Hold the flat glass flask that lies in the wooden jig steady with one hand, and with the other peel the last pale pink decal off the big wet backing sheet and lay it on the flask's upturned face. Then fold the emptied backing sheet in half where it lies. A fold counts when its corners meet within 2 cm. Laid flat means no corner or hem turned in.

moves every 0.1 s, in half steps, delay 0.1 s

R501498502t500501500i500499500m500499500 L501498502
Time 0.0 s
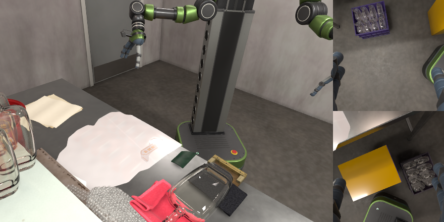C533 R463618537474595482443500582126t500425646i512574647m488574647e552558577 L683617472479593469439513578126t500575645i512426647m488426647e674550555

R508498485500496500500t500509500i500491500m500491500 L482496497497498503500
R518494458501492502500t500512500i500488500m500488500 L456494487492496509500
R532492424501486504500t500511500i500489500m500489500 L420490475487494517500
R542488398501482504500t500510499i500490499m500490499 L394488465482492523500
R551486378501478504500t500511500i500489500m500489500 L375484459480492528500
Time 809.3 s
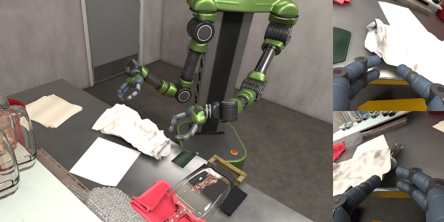C533 R463647494470533410412527539022t500480645i512519647m488519646e535677573 L521653442427550453435468568024t500521645i512480647m488480647e620642528

R494494500520488536500 L510496499
R496494499520488536500 L510496499
R496494499516490530500 L508496499
R497496499511492520500
R500496500
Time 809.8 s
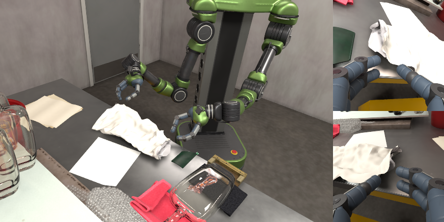C533 R461646493469537413406500533022t500480645i512519647m488519646e529676570 L523653441427550453435468568024t500521645i512480647m488480647e621642528

hold
hold
R507500502494504489500t500495500i500504500m500504500 L494488508510492505500
R514504504488510477500t500491500i500509500m500509500 L487482513521484508500
R520508504483512468500 L481476519529478512500
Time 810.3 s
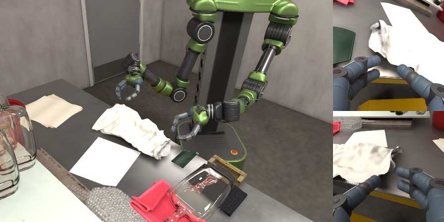C533 R462646493469538413406500533026t500478645i512521647m488521646e528675570 L522652441427550453434465566024t500521645i512480647m488480647e621642528

R522508503481514462500 L479474519532476513500
R522508503481512462500 L479474519532474515500
R522508503481512462500 L477474520532474515500
R522508503481512462500 L477474520532474515500
R522508503481514462500 L479472519532474515500
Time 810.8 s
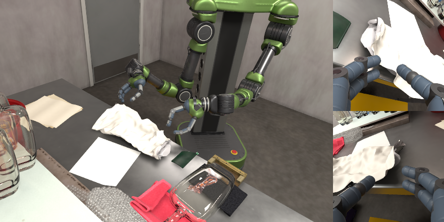C533 R466648493471534411412528539040t500471645i512528647m488528646e536677573 L518648445431554453428447544024t500521645i512480647m488480647e619645532

R522506503481514462500 L479472519532474515500
R522508503481514462500 L477474520532474513500
R520508502481512462500 L464482514530472513500
R516508499483512461500 L451492510530472515500
R516508497483512461500 L441498505528472516500
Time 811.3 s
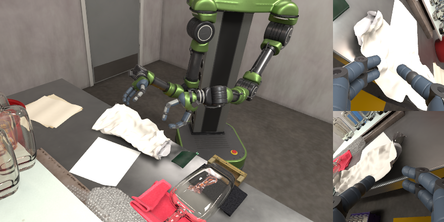C533 R470650493471531409428555542040t500471645i512528647m488528646e546678576 L513643448434559453428433517024t500521645i512480647m488480647e615646535

R515508495483514459500 L435502502528472516500
R515508495483514459500 L437502500526470517500
R515508495483514459500 L437504502526470517500
R515508495483512461500 L435502502527470519500
R515508495483512461500 L435502502529470518500
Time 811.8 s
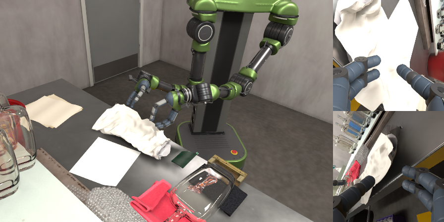C533 R472652492471529409450577540040t500471645i512528647m488528646e555678579 L500644448437561452435424489024t500521645i512480647m488480647e607640537

R515508495483512461500 L435502502528470516500
R515508495484512463500 L439500501526472517500
R511506496489510472500 L457498504
L474496504509490508500
hold
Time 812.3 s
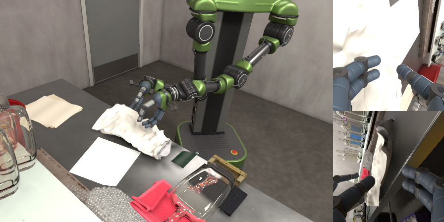C533 R475654491471527408474590534040t500471645i512528647m488528646e562677582 L488645448439563452448422465024t500521645i512480647m488480647e597629537

hold
hold
hold
R496498495504500499500t500502500i500498499m500499500 L501502504
R491498486510498497500t500505499i500495499m500497500 L501508504501500497500
R488498477515498495500t500501500i500498500m500499500 L501512504
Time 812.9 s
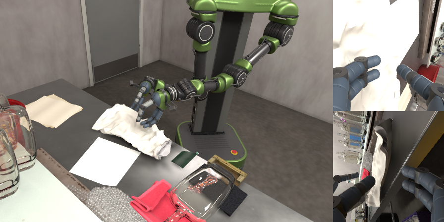C533 R475654490471528408476590535039t500472645i512527647m488528646e563677583 L487645448439563452449422464024t500521645i512480647m488480647e596628537

R485498473517498494500t500504499i500496499m500496499 L499512504503500497500
R486498475518498496500t500501500i500499500m500499500 L499512503503500497500
R486496475518498496500t500505499i500497499m500497499 L499512503
R488496475514498498500t500499501i500501501m500500501 L501510504
R489496472511498496500 L501510504
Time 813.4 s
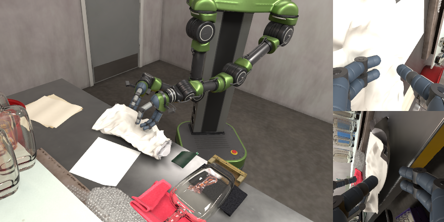C533 R472654485473539412478586545030t500477645i512524646m488524646e555678579 L486648448440565453447424462024t500521645i512480647m488480647e596626536

R489496472 L501508504
R489496472506498498500 L501508504
R489496472506498498500 L501506504
R491496473506498498500 L501506504
R491496473506500498500 L501506504
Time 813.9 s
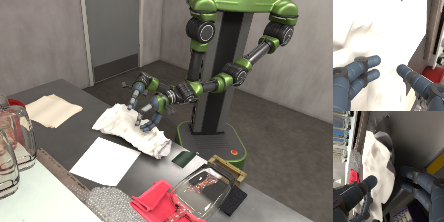C533 R469654479475544414479584549034t500474646i512525647m488525647e548678576 L486651448440565453447424462024t500521645i512480647m488480647e595626536

R491498473506500498500 L501506504
L502504506
R497498490
hold
Rm500502500
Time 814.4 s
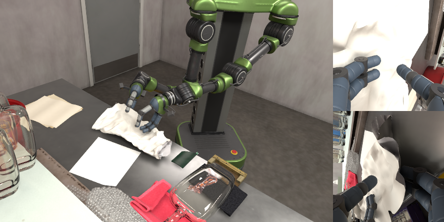C533 R468654475476547415480583552033t500474646i512525647m488523647e544678573 L486652448440565453447424462024t500521645i512480647m488480647e595626536

hold
Rm500503500
hold
Rm500504501
hold
Rm500505501 L503502501
R500500500 L503504501
L503506501
L501506504
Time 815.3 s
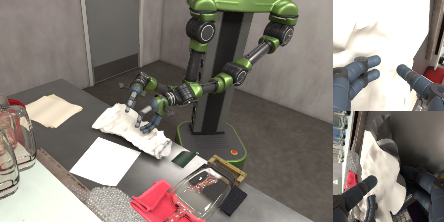C533 R468654475476547415480583552033t500474646i512525647m488524646e544678573 L486653448440565453447424462024t500521645i512480647m488480647e595626536

R500500500m500505501 L501508504
R497498497
R495498491500498500500
R492498488 Lm500499500
R491498486m500504500
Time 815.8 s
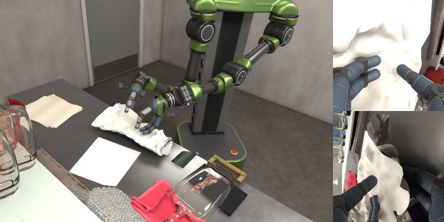C533 R467653474476547415479583552034t500474646i512525647m488525647e543678572 L486654448440565453447424462023t500521645i512480647m488481647e595625536

R491498486500500500500m500504500 L503498503
R491498486 Lm500498500
R491498486502500499500
R491498486
R492498488m500502500
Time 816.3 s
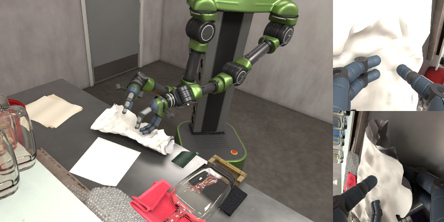C533 R465653471477548416480582553034t500474646i512525647m488527647e540677570 L486654448440565453447424462024t500521645i512480647m488480646e595625536

hold
Rm500501500 Lm500498501
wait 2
Rm500500501
hold
R503498503
R505498509m500499500 Lm500499500
R509498514498500501500 Lm500500499
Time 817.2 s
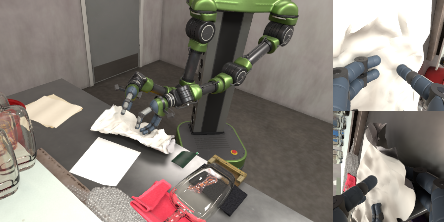C533 R464653469477549416480582553034t500474646i512525647m488526647e538677569 L486654448440565453447424462024t500521645i512480647m488479647e595625536

R510498518 Lm500501500
R511498520
R509500522498500501500
R509500520497500505500
R502498520500496513500 Lm500499500
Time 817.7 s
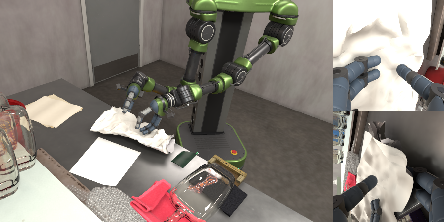C533 R465653472477548415480583553034t500474646i512525647m488525647e541678571 L486654448440565453447424462024t500521645i512480647m488480647e595625536

R495498518502494518500
R489498518506490523500
R489498516506490525500
R489498516507490527500
R490498514504490526500
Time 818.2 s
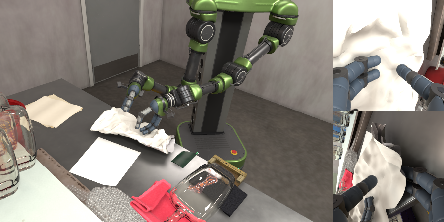C533 R465653476475547415468579553033t500474646i512525647m488525647e541678571 L486654448440565453447424462024t500521645i512480647m488480647e595625536

R493498511
hold
hold
hold
hold
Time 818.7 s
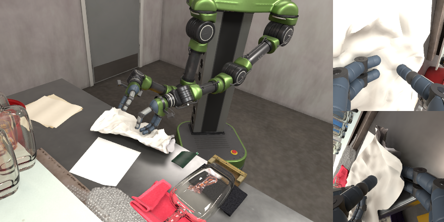C533 R463653477473545415457573553034t500474646i512525647m488525647e539677571 L486654448440565453447424462024t500521645i512480647m488480647e595625536

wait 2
L504490505
L504482505
L504476505
L504474505
L504474505
L504474505
